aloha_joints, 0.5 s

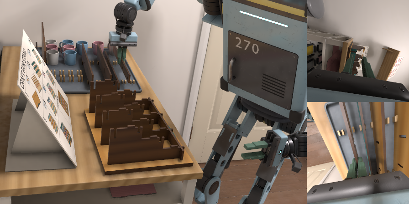R joints 79 116 -96 121 83 -55 -52, 189 -567 70, 0 0 -100, 85 -52 0, 5. L joints 54 51 -116 122 -83 -77 25, 308 139 51, 90 -43 1, -1 1 100, 24. Torso joints 463. Base. Camera 1312 583 724, -68 -57 -46, -68 72 12
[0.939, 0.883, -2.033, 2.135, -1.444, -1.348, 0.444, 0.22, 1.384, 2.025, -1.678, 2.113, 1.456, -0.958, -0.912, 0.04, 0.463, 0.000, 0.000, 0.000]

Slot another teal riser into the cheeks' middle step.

[0.938, 0.883, -2.033, 2.134, -1.444, -1.348, 0.444, 0.22, 1.386, 1.859, -1.493, 2.314, 1.378, -1.165, -0.536, 0.00, 0.463, 0.000, 0.000, 0.000]
